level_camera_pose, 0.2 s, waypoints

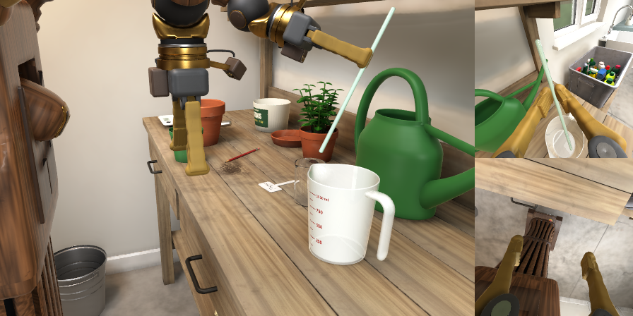R -72 171 529, 0 100 0, 33 0 -94, 100. L 195 47 632, 84 36 -40, -37 -16 -92, 5. Camera 388, 0 32 95, 100 1 0
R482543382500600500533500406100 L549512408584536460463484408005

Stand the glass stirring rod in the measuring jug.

L552513401580532448447495415006
